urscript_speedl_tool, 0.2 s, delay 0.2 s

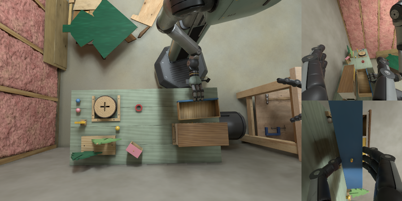R 292 1094 122, 7 -3 -100, -1 -100 3, 49, tips 0 -34 144, 23 33 146, 0 33 146, -23 33 146. L 508 632 74, -99 7 -13, -10 32 94, 126, tips 0 76 145, 23 -74 147, 0 -74 147, -23 -74 147. Base. Camera 1190, 0 99 10, 100 0 0

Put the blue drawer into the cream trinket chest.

speedl(in_tool([-0.003, -0.001, 0.046, 0.00, 0.00, 0.00]), a=5) # right
rq_move(186) # right
set_thumb([0.000, 0.000, 0.000]) # right
set_index([0.000, 0.000, 0.000]) # right
set_middle([0.000, 0.000, 0.000]) # right
set_ring([0.000, 0.000, 0.000]) # right
speedl(in_tool([0.000, 0.000, 0.000, 0.00, 0.00, 0.00]), a=5) # left
rq_move(0) # left
set_thumb([0.000, 0.000, 0.000]) # left
set_index([0.000, 0.000, 0.000]) # left
set_middle([0.000, 0.000, 0.000]) # left
set_ring([0.000, 0.000, 0.000]) # left
set_base([0.000, 0.000, 0.00])
